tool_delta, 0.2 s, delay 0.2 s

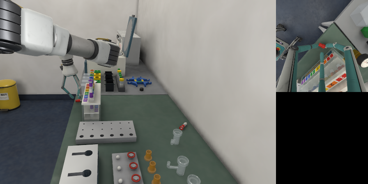R -340 498 1000, 15 99 6, 91 -16 37, 32, tips 0 -22 199, 20 11 200, -19 11 200. Base. Camera 541, 3 40 91, 100 -8 0

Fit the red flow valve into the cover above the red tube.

R501496525500500500499t500501500i499500500m500500500 B500500500
